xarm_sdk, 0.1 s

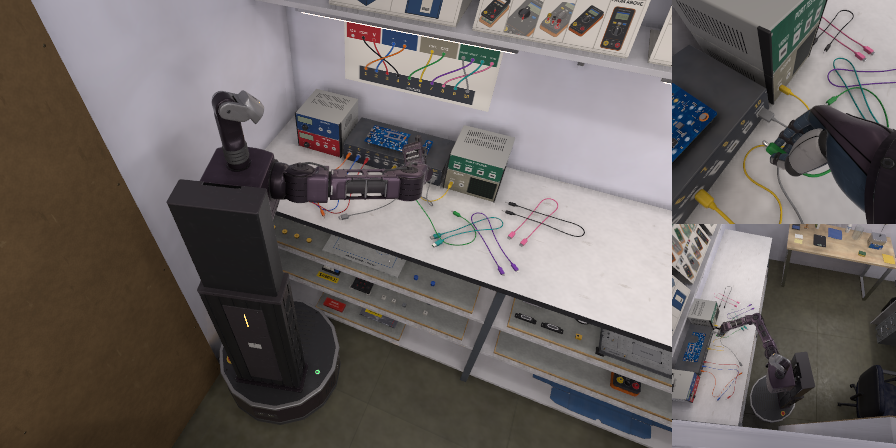R 472 -500 901, 48 36 -80, -10 -88 -45, 7, tips 14 29 104, 18 50 105, 3 48 106, -11 43 103, -23 44 92. Base. Camera -845 -461 2125, 64 14 -76, 18 -98 -3
arm.set_servo_cartesian([471.9, -500.1, 901.1, -150.5, -22.6, -19.0])
arm.set_gripper_position(76)
arm.move_thumb(13.5, 29.2, 104.1)
arm.move_index(18.1, 49.7, 105.4)
arm.move_middle(2.7, 48.3, 105.7)
arm.move_ring(-10.6, 43.1, 102.6)
arm.move_little(-23.2, 44.0, 92.0)
base.move(0.0, 0.0, 0.0)

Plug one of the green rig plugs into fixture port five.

arm.set_servo_cartesian([480.3, -461.8, 893.7, -154.0, -17.2, -20.3])
arm.set_gripper_position(0)
arm.move_thumb(15.8, 53.1, 93.6)
arm.move_index(16.6, 35.8, 99.5)
arm.move_middle(3.5, 39.7, 101.8)
arm.move_ring(-10.5, 42.4, 102.3)
arm.move_little(-23.1, 44.7, 92.0)
base.move(0.2, -0.1, 0.0)
